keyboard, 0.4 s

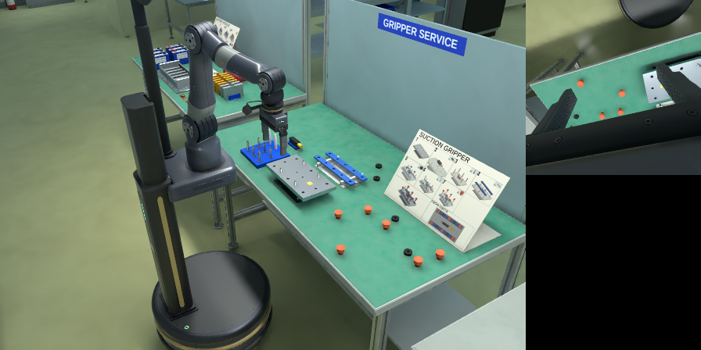R 0 748 1355, 0 100 0, -46 0 89, 110. Base. Camera 1140, -3 54 84, 100 5 0

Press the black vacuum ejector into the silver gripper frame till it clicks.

> d4 f11 w26 e4 x40
